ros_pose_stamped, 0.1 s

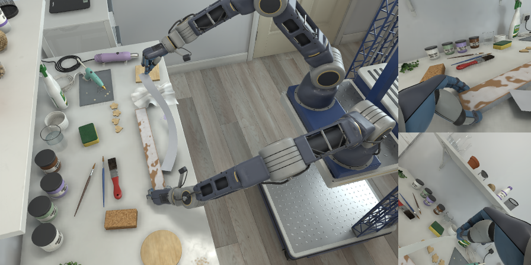R 843 -311 282, 44 12 -89, 89 10 45, 0, tips 8 37 105, 14 41 105, 5 38 53, -9 36 47. L 889 54 17, 3 -61 -79, -100 -5 0, 44, tips 13 -9 105, 20 -66 105, 6 -66 105, -8 -36 47. Camera 852 591 1083, -13 -58 -81, -97 24 -1
right_pose: {position: {x: 0.8430, y: -0.3109, z: 0.2821}, orientation: {x: 0.640, y: 0.731, z: 0.195, w: 0.131}}
right_gripper: {position: 0.0000}
right_thumb: {thumb_x: 0.0080, thumb_y: 0.0370, thumb_z: 0.1046}
right_index: {index_x: 0.0144, index_y: 0.0405, index_z: 0.1047}
right_middle: {middle_x: 0.0050, middle_y: 0.0378, middle_z: 0.0531}
right_ring: {ring_x: -0.0085, ring_y: 0.0359, ring_z: 0.0471}
left_pose: {position: {x: 0.8885, y: 0.0538, z: 0.0175}, orientation: {x: 0.684, y: -0.653, z: 0.236, w: 0.224}}
left_gripper: {position: 0.0442}
left_thumb: {thumb_x: 0.0128, thumb_y: -0.0088, thumb_z: 0.1047}
left_index: {index_x: 0.0204, index_y: -0.0655, index_z: 0.1053}
left_middle: {middle_x: 0.0058, middle_y: -0.0657, middle_z: 0.1053}
left_ring: {ring_x: -0.0085, ring_y: -0.0358, ring_z: 0.0470}

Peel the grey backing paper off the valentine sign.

right_pose: {position: {x: 0.8349, y: -0.3127, z: 0.2857}, orientation: {x: 0.640, y: 0.732, z: 0.195, w: 0.130}}
right_thumb: {thumb_x: 0.0142, thumb_y: 0.0533, thumb_z: 0.0986}
right_index: {index_x: 0.0175, index_y: 0.0256, index_z: 0.0977}
right_middle: {middle_x: 0.0050, middle_y: 0.0378, middle_z: 0.0530}
right_ring: {ring_x: -0.0085, ring_y: 0.0352, ring_z: 0.0473}
left_pose: {position: {x: 0.8889, y: 0.0538, z: 0.0175}, orientation: {x: 0.685, y: -0.652, z: 0.236, w: 0.223}}
left_gripper: {position: 0.0295}
left_thumb: {thumb_x: 0.0146, thumb_y: -0.0372, thumb_z: 0.0987}
left_index: {index_x: 0.0186, index_y: -0.0513, index_z: 0.1031}
left_middle: {middle_x: 0.0050, middle_y: -0.0511, middle_z: 0.1013}
left_ring: {ring_x: -0.0085, ring_y: -0.0358, ring_z: 0.0469}
